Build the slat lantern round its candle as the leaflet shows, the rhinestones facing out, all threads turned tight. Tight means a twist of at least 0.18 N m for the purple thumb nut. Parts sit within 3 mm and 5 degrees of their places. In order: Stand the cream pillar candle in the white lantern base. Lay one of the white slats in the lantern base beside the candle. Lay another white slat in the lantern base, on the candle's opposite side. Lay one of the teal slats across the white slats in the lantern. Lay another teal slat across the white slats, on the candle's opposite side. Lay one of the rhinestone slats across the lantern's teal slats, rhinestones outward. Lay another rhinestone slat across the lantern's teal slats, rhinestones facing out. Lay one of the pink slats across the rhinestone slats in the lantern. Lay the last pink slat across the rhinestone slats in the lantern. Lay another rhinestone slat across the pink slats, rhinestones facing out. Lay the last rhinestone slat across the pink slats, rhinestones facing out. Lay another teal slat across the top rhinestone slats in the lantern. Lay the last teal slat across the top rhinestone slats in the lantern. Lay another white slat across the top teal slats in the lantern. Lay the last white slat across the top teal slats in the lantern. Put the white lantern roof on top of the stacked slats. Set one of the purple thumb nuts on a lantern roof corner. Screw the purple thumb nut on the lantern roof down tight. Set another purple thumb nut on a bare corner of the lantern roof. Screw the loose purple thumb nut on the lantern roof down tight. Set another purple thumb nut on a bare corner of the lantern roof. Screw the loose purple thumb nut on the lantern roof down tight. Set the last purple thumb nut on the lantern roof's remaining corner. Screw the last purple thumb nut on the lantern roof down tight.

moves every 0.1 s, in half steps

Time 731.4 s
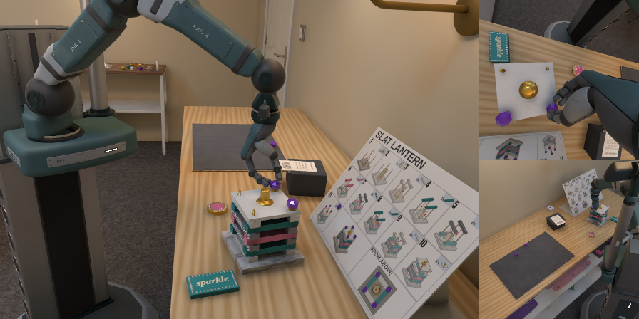C523 R523597451554580472430561537021t515529624i521565626m504565625e438500476

hold
R502504496t500505500i500494500m500496500
R504508495
R505506497t500505500i500493499m500496500
Rt500502499i500497499m501500500
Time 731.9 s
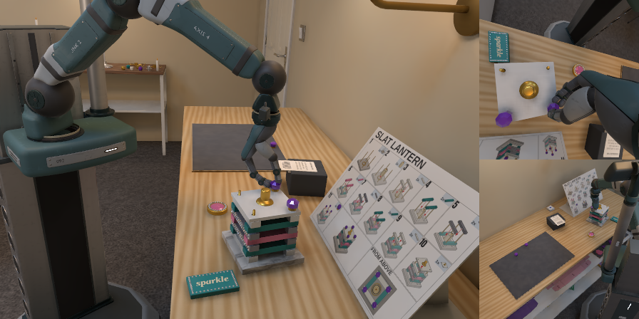C523 R523597450553580472430560538015t515532625i521561626m504563625e439501476

R505504497500504500500t501507498i500494498m500498499
R506504498500508500500
R506504501500522500500t500506498
R507504503500540500500
R511502505500570500500
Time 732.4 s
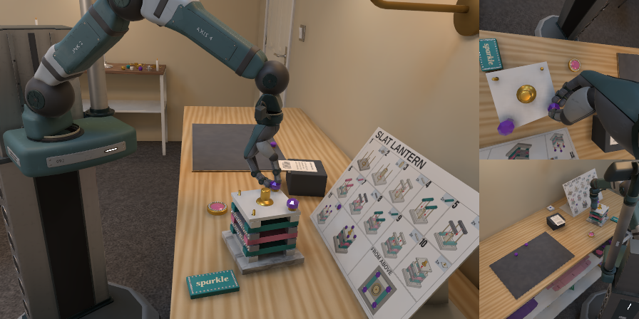C523 R523598450545580460440560553014t514533624i522561626m504564625e440502476

R515502507500596500500t502505499
R517504507499608498500
R520504503499612498500
R520504500500614500500
R519504496500618500500
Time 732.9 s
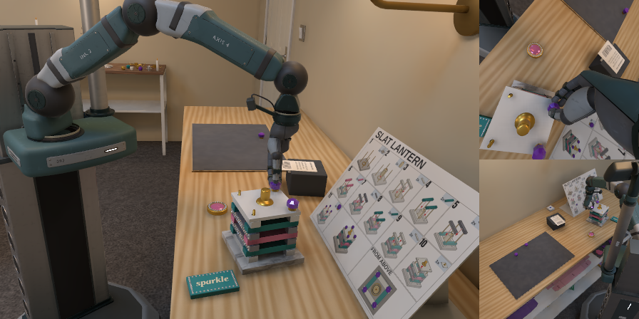C523 R525598452490580441512560579013t515534624i522560626m504564625e447510476

R519502492499618498500
R515502487499616498500
R512502486499596498500
R506504488500574500500
R504504488500564500500
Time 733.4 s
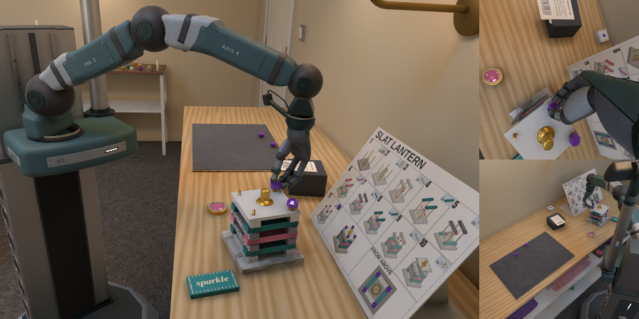C523 R527598451450580466566560545013t515534624i522561626m504563625e452518472

R504504488500562500500
R501502487500562500500
R499502488500562500500
R499502488500562500500
R498502487500562500500
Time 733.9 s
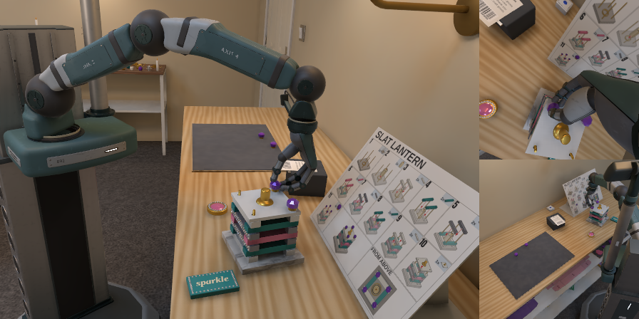C523 R528598450440580502580560497013t515534624i522561626m504563625e452520469

R496502488500560500500
R495502489500560500500
R495502489500562500500
R493502490500566500500
R489502488500586500500
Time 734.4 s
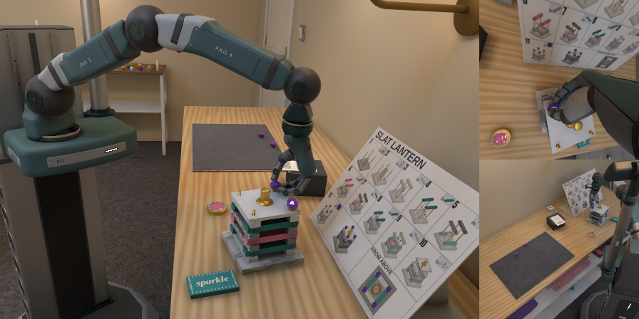C523 R527598449452580536564560453013t515534624i522560626m504563625e450517467

R486502488500606500500
R483502490500616500500
R483502493500610500500
R488502496500570500500
hold
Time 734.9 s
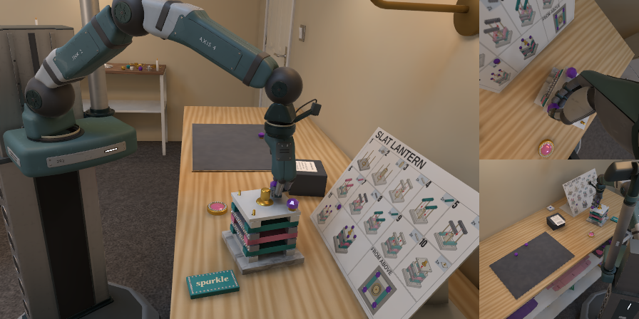C523 R526598447494580560509560420012t515534624i522559625m504562625e444509467

hold
R497502502501502502500
hold
hold
R498500501t501503499i499497499
R500498500t500501500i500499500
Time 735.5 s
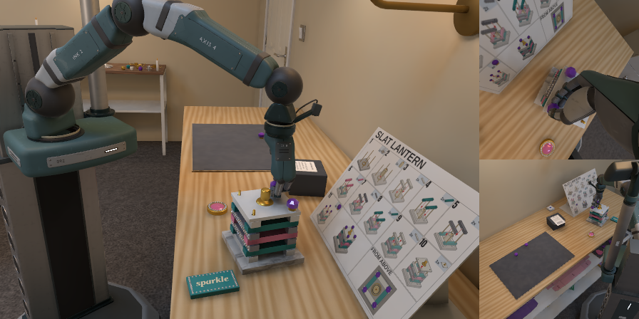C523 R526597447494580560508560421011t515534624i522559625m504562625e444509467

R499496498t500499500i500501500m500501500
R498494497t500496500i500503500m500504500
Rt500494500i500505500m500506500
R502498499t500490501i500511500m500508501
hold
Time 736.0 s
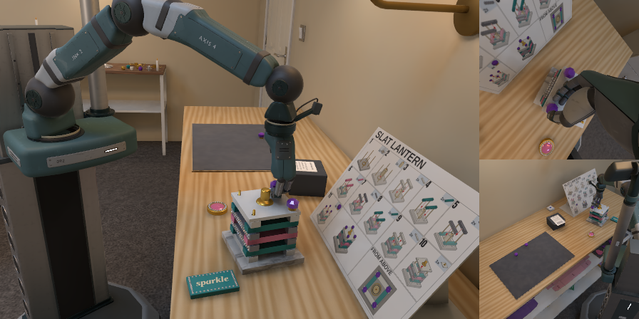C523 R526597447494580560508560421027t515526624i522567625m504569625e444509466

hold
Ri499502500
R500494500t500499500
R500472500499494498500
R498452501498484494500
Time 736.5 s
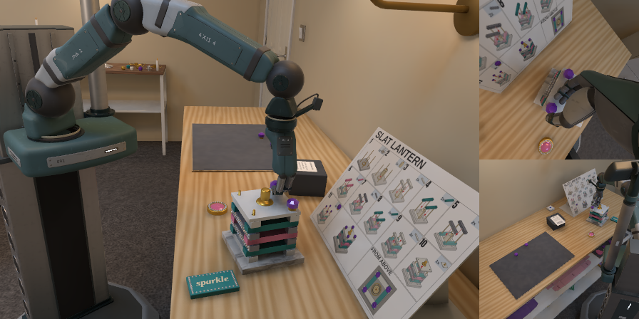C523 R526593447493580559511560421033t515523625i521571625m504571625e443508467

R498460504492462486500t500499500
R500482507488442479500
R501496509485432479500
R501500509480432480500
R500500510478432479500
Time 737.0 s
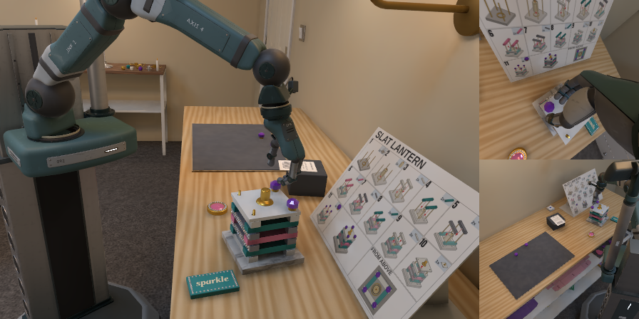C523 R526589448480589540562543435034t515522625i521571625m504571625e437501470

R498502511476434480500
R498502511473434483500
R498502511471434484500
R496502512468436483500
R495506513466438483500
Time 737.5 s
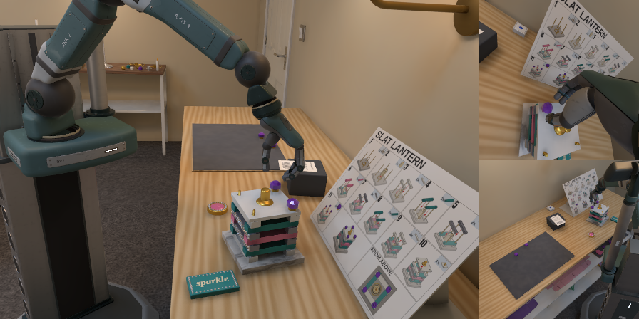C523 R525590449483598501596517477034t515522625i521571625m504571625e431495474

R495518511468446486500
R496532508473456490500
R499538506484474494500
R500534503
R498522501
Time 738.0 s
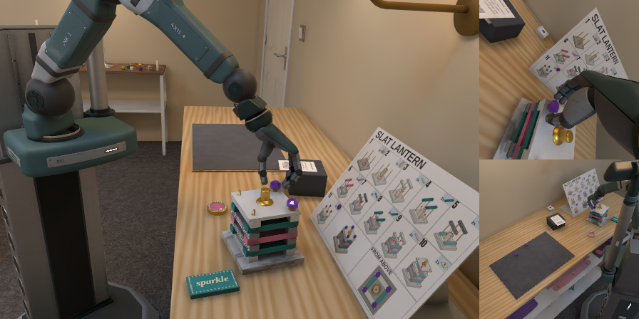C523 R525598450491598481600509501034t515522625i521571625m504571625e430494475

hold
hold
hold
Rt500506500i500495500m500495500
hold
Rt500506500i500495500m500495500
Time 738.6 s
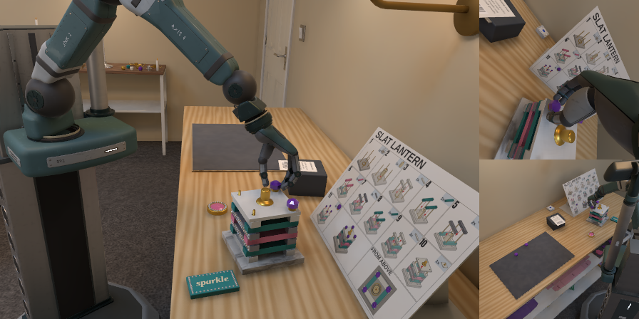C523 R525599450491598481600509501025t515527625i521568626m504567626e430494475

Rt500505500i500499500m500494500
Rt500505500m500494500
Rt500502500m500500499
Rt501512496i500490497m501496497
Rt502523491i499483495m501492496
Rt502524490i499482494m501490496
Rt502521492i499485495m500491497
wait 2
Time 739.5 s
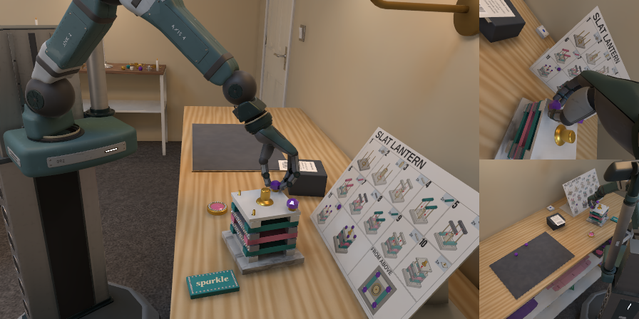C523 R525599450491598481600509501018t515532624i521565625m504564625e430494475

R500500497509514499500
R499500496516528498500
R498500494520534498500
R498500494520534498500
R498500494519534496500
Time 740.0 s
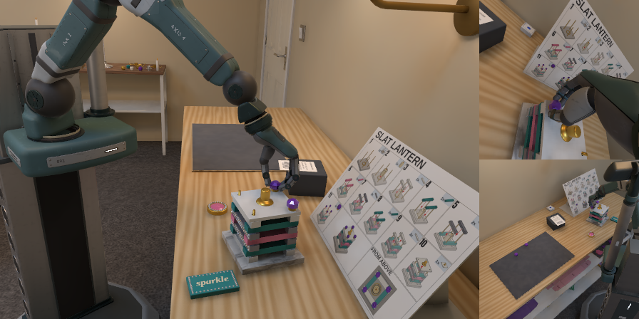C523 R525599450491600497598508480018t515532624i521565625m504564625e431494474

R497500495518534494500t503523491i499484495
R497500495520536493500t503526490i499482494m501491497
R498500497518532494500t504529488i499480493m501489496
R498500497512520496500t504530487i499479492
hold
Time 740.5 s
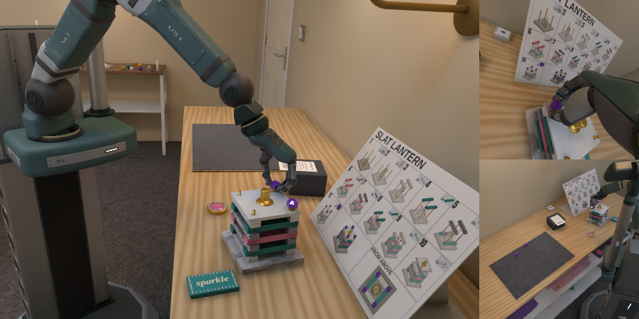C523 R525599450497599514589509455017t515532624i522565625m503564625e430494474

hold
R497500500508516494500
R498500497517530490500
R496500498520536486500
R496500498520534486500
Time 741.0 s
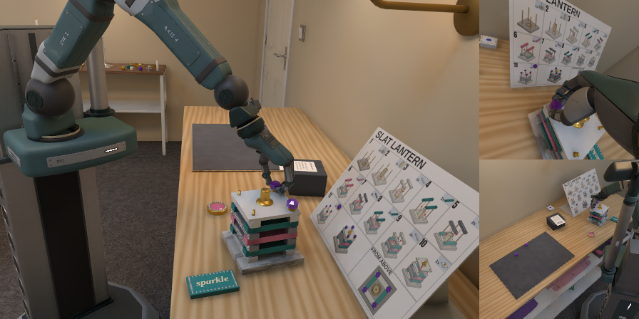C523 R525599450508597523579508440016t514533624i523565625m503563625e429493473

R496500498513522491500
hold
hold
R501498502493488505500t505523491i497484494m501492497
R504496502486476512500t502508498i499495499m500497500
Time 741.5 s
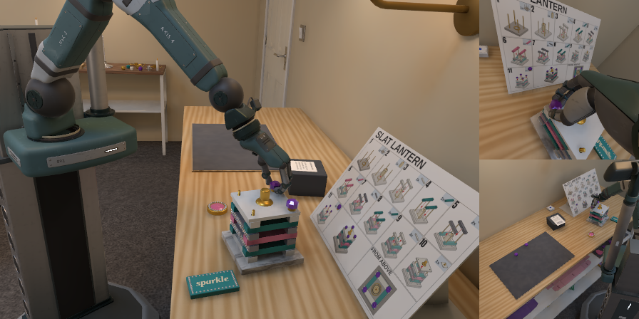C523 R525599449512596526576508435016t514532624i523565625m503563624e428493473

R504496502484470512500t499499500i500501500m500501500
R502496503483470510500t499497500i501503500m500503500
R502498506484470509500t498496500i501505500m500506500
R503498505484468509500t499491500i499507500m501509500
R502500506478458511500t500492500i498504500m501508500
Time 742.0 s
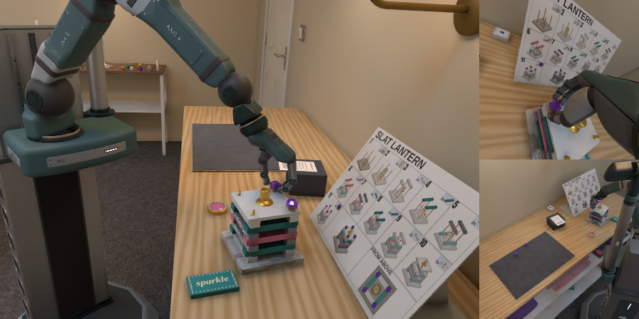C523 R525599449496599512590508458028t514527624i523571626m503569625e430494474

R500500507471448511500t501495500i498501500m501503500
R501500509467442506500t501499500m500499500
R500500507466442504500
R497502507464442501500
R497502507463444497500
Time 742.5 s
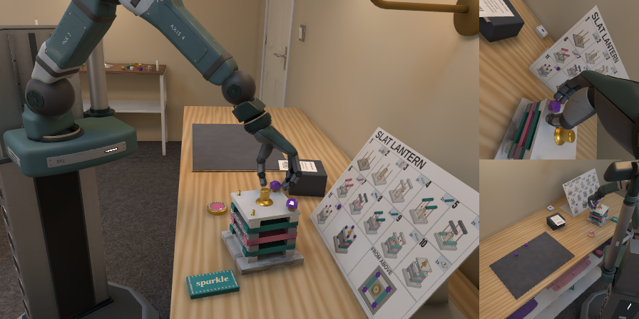C523 R525599450493597477599508506034t515522624i522572626m504571625e430494475

R496500505476466497500
R498500501492488499500
hold
hold
Rt500504500i500495500m500496500
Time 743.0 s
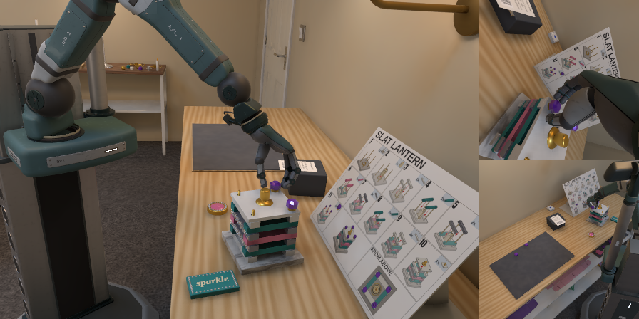C523 R525599450499594466598508520034t515522624i521572626m504571625e429493476

hold
Rt500504501i500494500m500496501
Rt500504501m500496501
Rt500504500i499500500m500495500
Rt500506500m500494500
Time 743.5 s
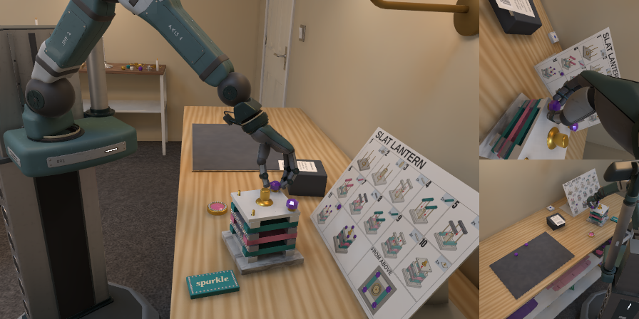C523 R525599450499594466598508520023t515529625i521567626m504565626e429493476

Rt500506499m500499499
Rt500501499i500497499m500498499
Rt501512496i500489497m501494497
Rt502523491i500482494m501489496
Rt503525491i499482495
Rt502522492i499485495
hold
Rt502522492
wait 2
Rt503525490i499484495m500489496
R497500500501502502500t503530487i499481493m500488495
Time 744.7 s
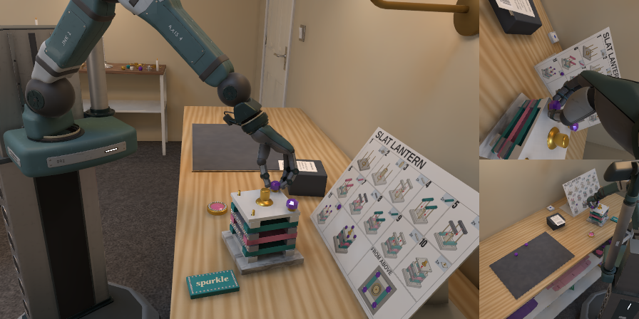C523 R525599450499594466598508520018t515531624i522565625m504564625e429493476

R499500496511514502500t503529488
R501500494520528503500t502523491i498485495m501490496
R501500494524534503500t503522492m501491496
R500500493523534501500t504523491i498485495
R500500493522534499500t505527489i499483494m501490496
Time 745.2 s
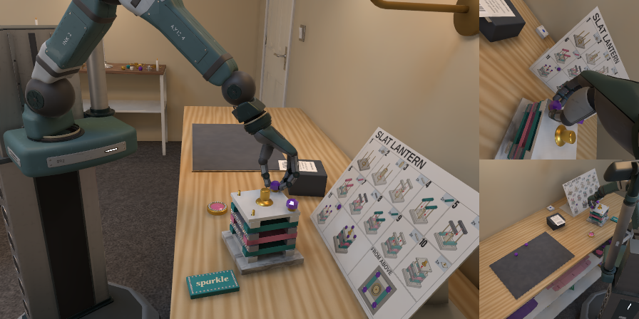C523 R525599450492598483600508498017t513532624i521565625m503564625e430494475

R500500493522534499500t506530488i499480493m501489496
R500500493520534498500t506531486i499480492
R498500494519532496500t507531486
R498500494510520497500
R499500496504508499500
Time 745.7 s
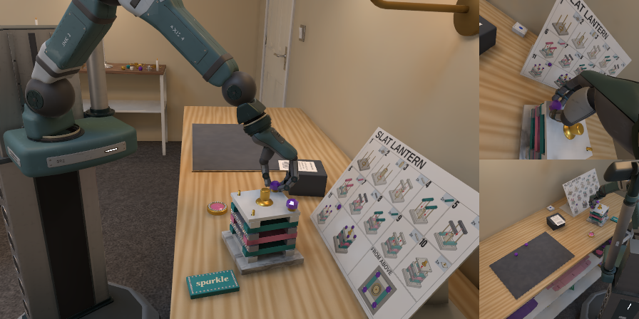C523 R525599450492600502596508473016t512532624i523563625m503564625e431494474

hold
Rt509531486m501488495
hold
R499500496504508499500
R499500496509516499500
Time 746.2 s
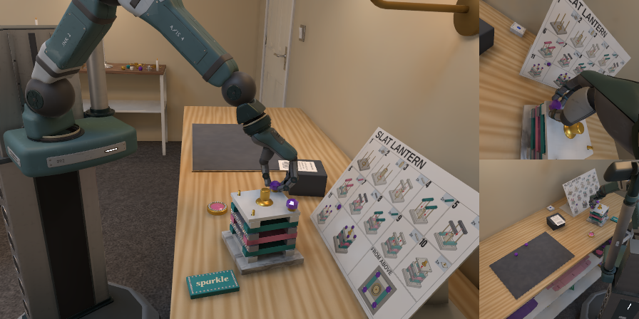C523 R525599450492600503595508470016t514532624i523564625m503563625e430494474

R499500496510518497500
R498500497509518496500
R498500497511520495500
R498500497511520495500t508531486i496479492
R499500498511518495500
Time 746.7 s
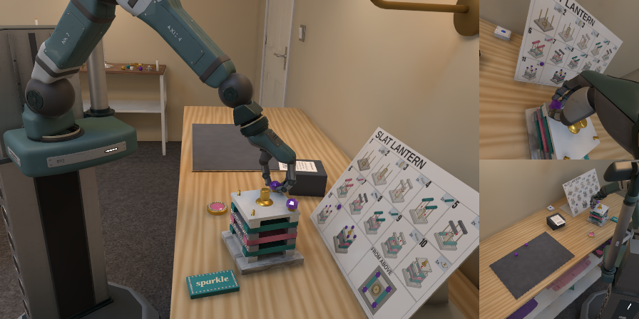C523 R525599449498599514589508455016t515532624i523564625m503563624e430494474

R499500498509518496500
R499500498506512498500
hold
Rt507531486m502490496
hold
R500500500502502499500
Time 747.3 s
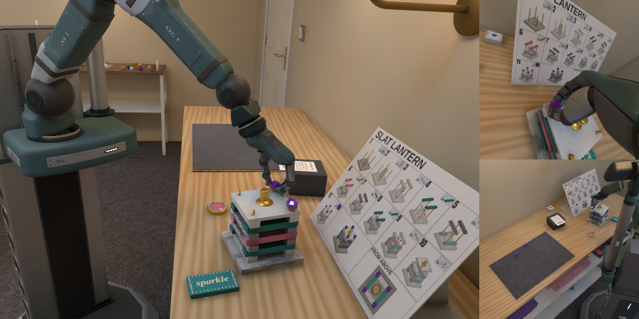C523 R525599449501598518585508448017t516532624i520565625m504563624e429494473

R500500500505508497500
R500500500509514496500
R500500500511518495500
R498500501510520493500
R497500500511518492500
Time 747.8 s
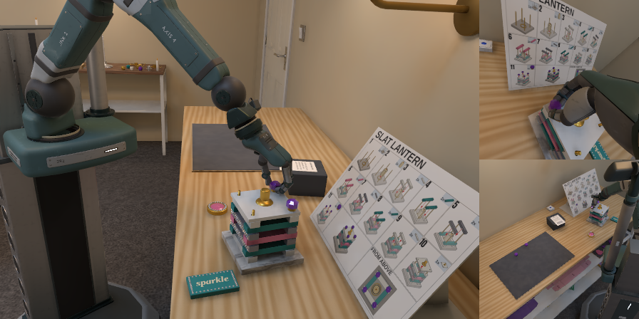C523 R525599449510596525578508437017t514532624i520565625m504564624e428493473

R499500498510518493500
R500500500507512495500
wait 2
Rt506524491i500484494m500492498
Rt502509498i500494499m500497500
Rt500499500i500501500m500501500
Rt500497500i499503500m500504500
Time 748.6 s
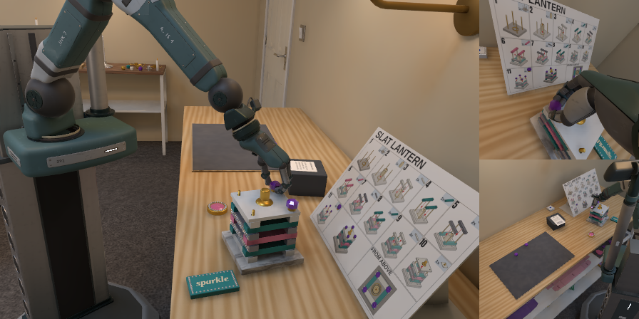C523 R525599449514595527574508433020t513530624i520566626m504564625e428493473

Rt501496500i499505500m500506500
Rt502490500i500509500m500510500
Ri501505500m500505500
Rt501495500
Rt501499500
Ri501499500
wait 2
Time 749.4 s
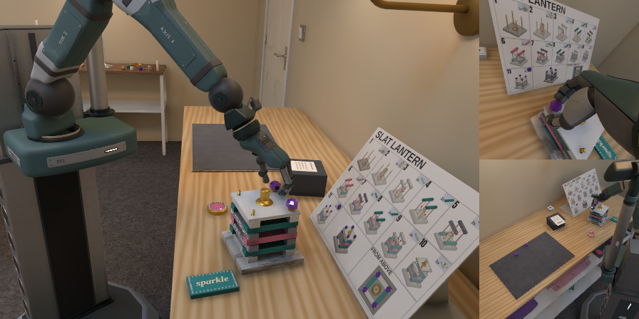C523 R525599449514595528574508433036t515521624i521573626m504572625e428493473

R502498503485474510500t500503500i500498500
R503498505471448521500t501507499i500495499m500499500
R505498507466440522500t500502500i500498500m500500501
R503500508466438517500t500499500i500501500m500499500
R501500509465438513500
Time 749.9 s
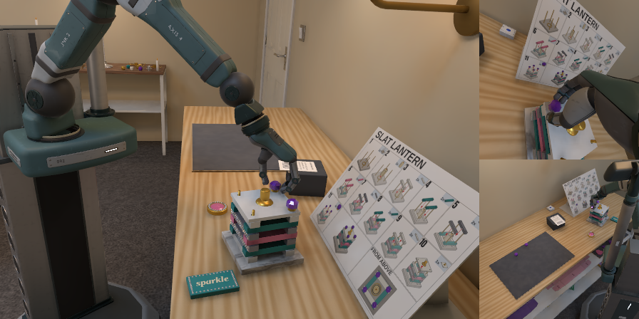C523 R525599449493600506594508467032t515524624i521570625m504572625e430494474

R500500507464438508500
R497500507463440504500
R497502507460440499500
R496502508457438494500
R493504507454442491500
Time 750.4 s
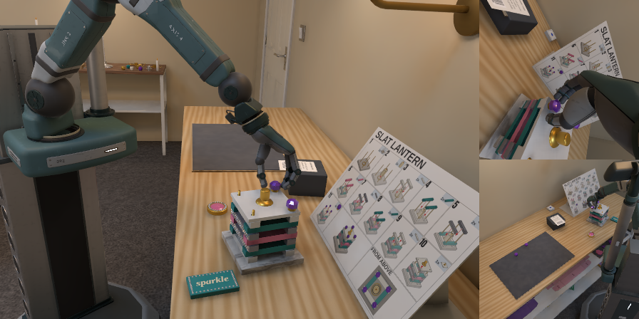C523 R525599450500594466598508520033t515523624i521571625m504571625e429493476

R493502505470464492500
R498500501489486498500
hold
hold
Rt500504500i500495500m500496500
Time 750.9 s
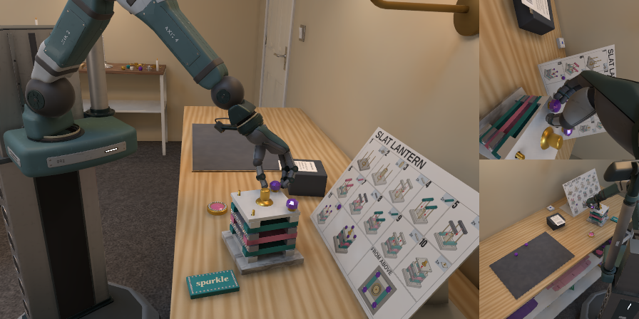C523 R524599450509588454593509535033t515523624i521571625m504571625e428492477

hold
Ri500495500m500496500
Rt500503501i500500499m500496501
Rt500503501i500501500m500496501
Rt500504500m500501500
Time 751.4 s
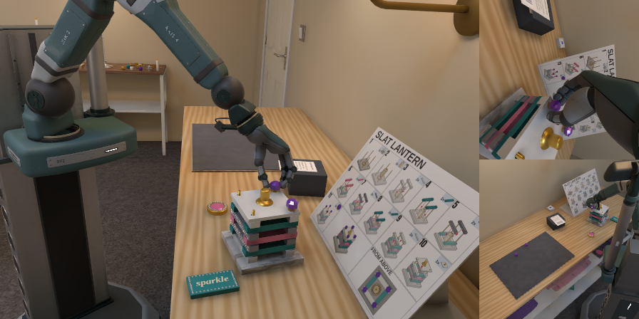C523 R524599450509588454593509535025t515528625i521569625m504566626e428492477

Rt500506499m500501499
Rt500506500
Rt500502500
Rt501510497i499491498m500495499
Rt502522491i499483495m500491497
Rt503531486i499477492m500488496
hold
Rt503530486i499478492m501489496
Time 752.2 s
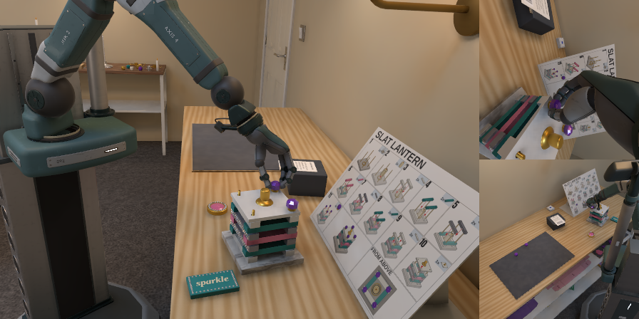C523 R524599450509588454593509535017t516533624i521567625m504565625e428492477

Rm501490496
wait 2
R500498500506508501500
R502498499512514504500
R502498499515518504500
R502498499515518504500
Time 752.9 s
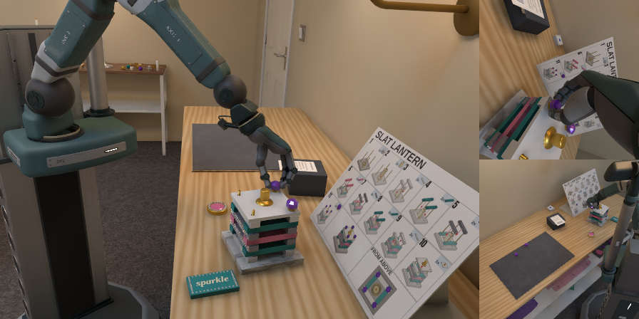C523 R524599450504592460596508527017t514533624i520567625m504564625e429493477

R502498499513518505500
R500498497512518504500
R500498497512518504500
R500498497512518504500
R500498497511518502500t507531486i500480493
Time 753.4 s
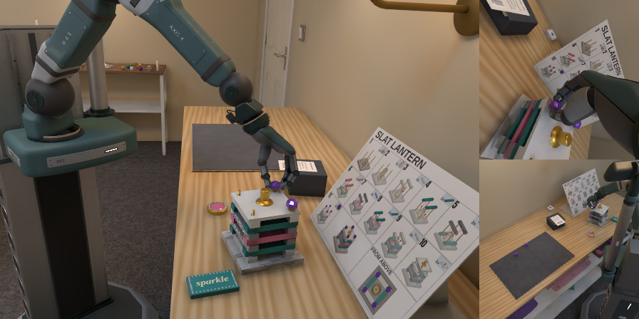C523 R525599450495596472599509513017t512533624i521566625m504564624e430494476

R500496497512518499500
R500496497510518500500
R500496497511518502500t509531486
R500496497511518502500
R500496497510518500500t511531486
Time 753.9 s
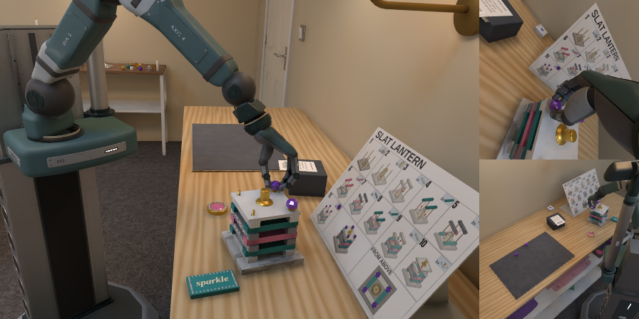C523 R525599450491598484600509497016t511533624i523565625m504564624e430494475

R500496497510518500500
R500496497509516499500
R499498498506510498500t512532486
hold
Rt513532485i497482493
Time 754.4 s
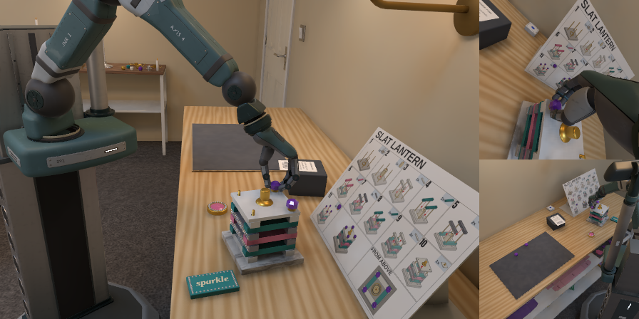C523 R525599450491599491599508487016t511533624i523565625m504564624e431494475

hold
hold
R500496500503506500500
R500496497507512500500t514532485i497481493
R500498497507514500500
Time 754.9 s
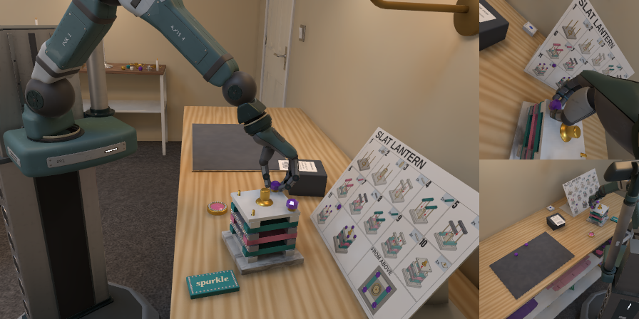C523 R525599450490599494598509483016t512533624i522565625m504564624e431494474

R499498498507514500500
R499498498509514499500
R499498498506512498500
R499498498504508499500
hold
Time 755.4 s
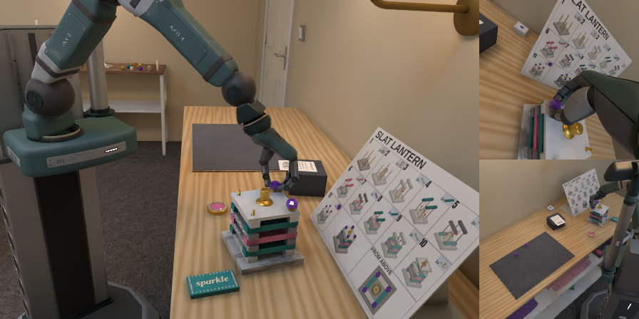C523 R525599449491600500596509474017t513533624i521566625m504564624e431495474

R500498500
Rt513533484m500492497
R500498500502502499500
R500498500504508499500
R499498498506512498500
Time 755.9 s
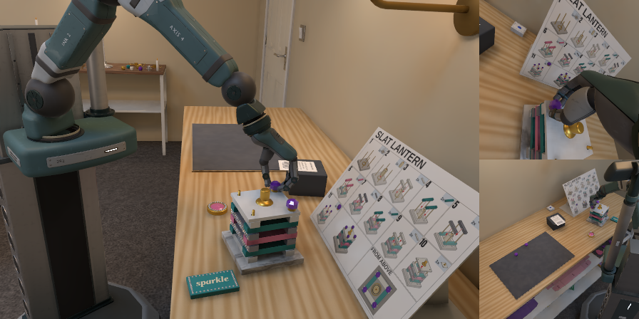C523 R525599449492600503595509471017t513533624i520566625m504564624e431495474

R500498497508514497500
R500498497508516497500
R499498498508516497500
R499498498508516497500
R500498497509516496500
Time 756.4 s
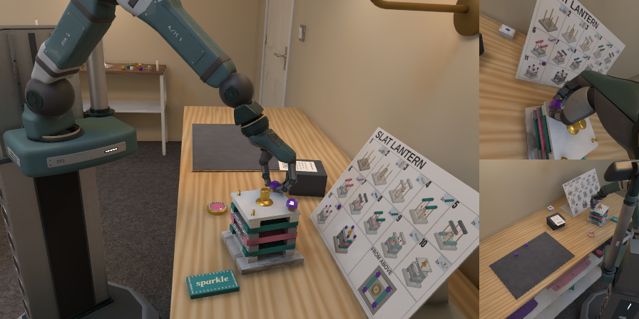C523 R525599449496599511591508459017t514533624i521566625m503564624e430494474

R500498497508516497500
R500498500506510498500
hold
hold
hold
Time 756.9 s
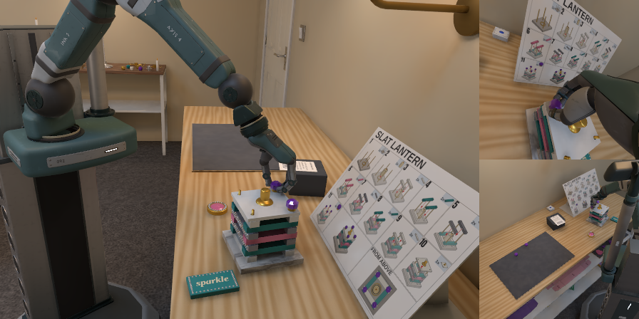C523 R525599449498599514589508454017t514533624i521566625m503564624e430494474

R499498498504508499500
R498500497509516496500
R496500498511520495500
R496500498511520495500
R498500497510520493500
